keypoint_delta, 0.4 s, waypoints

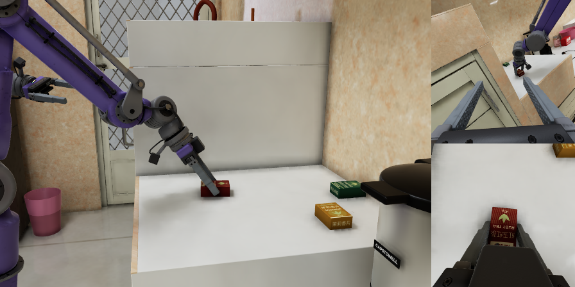R -5 349 924, 57 82 2, 3 0 -100, 49. L -424 127 1110, 95 11 -28, -30 34 -89, 80. Camera 370, 0 25 97, 100 0 0

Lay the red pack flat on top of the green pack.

R519474498499499496499499505
